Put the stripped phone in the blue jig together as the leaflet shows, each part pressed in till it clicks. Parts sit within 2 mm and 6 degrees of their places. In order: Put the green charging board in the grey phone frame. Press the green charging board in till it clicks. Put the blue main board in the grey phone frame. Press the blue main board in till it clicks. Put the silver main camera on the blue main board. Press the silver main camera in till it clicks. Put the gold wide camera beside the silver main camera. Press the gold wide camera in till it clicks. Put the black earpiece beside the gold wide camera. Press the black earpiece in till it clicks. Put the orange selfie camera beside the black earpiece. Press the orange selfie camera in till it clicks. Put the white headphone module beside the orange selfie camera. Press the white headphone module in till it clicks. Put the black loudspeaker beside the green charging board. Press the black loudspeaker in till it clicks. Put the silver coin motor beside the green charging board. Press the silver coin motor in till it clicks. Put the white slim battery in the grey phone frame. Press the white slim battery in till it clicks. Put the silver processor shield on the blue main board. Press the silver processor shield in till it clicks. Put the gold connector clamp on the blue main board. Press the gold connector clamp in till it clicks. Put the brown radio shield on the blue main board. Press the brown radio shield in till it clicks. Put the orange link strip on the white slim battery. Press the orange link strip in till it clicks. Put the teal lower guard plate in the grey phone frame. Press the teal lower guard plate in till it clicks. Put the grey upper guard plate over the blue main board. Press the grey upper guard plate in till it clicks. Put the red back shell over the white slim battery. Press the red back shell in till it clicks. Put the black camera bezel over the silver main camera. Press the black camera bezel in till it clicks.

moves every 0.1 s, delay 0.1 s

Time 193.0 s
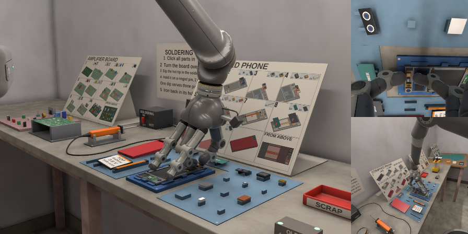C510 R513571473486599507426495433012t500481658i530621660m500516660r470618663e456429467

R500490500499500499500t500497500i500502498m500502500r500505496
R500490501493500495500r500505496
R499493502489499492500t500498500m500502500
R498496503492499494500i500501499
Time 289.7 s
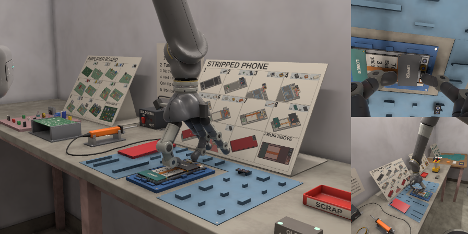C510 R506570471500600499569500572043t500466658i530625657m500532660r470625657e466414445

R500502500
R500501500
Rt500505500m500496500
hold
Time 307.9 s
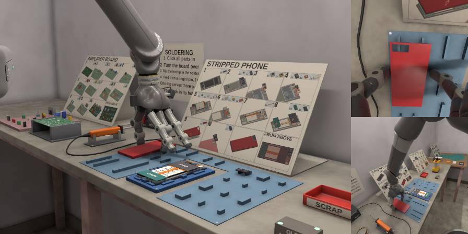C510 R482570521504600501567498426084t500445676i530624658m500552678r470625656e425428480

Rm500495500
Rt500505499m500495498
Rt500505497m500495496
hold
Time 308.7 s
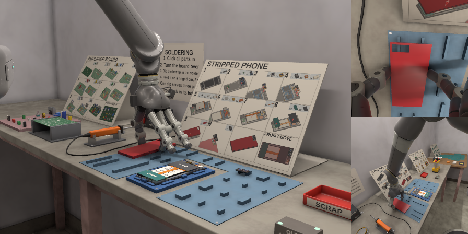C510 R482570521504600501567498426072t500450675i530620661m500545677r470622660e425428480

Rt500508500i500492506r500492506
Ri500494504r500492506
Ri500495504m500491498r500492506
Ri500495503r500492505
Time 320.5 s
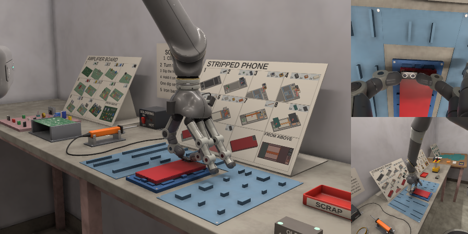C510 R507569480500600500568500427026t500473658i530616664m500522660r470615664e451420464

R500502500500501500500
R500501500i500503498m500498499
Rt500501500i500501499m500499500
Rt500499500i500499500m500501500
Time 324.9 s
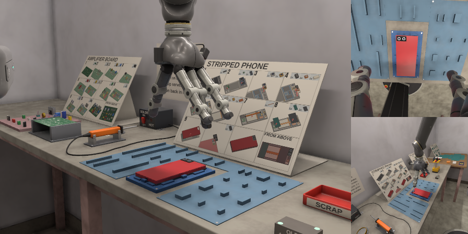C510 R500538464500600500567500426152t500407676i530624657m500591678r470622659e436396447

hold
hold
hold
hold
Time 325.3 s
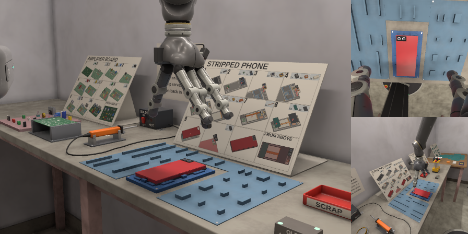C510 R500538464500600500567500426152t500407676i530624657m500591678r470622659e436396447

done
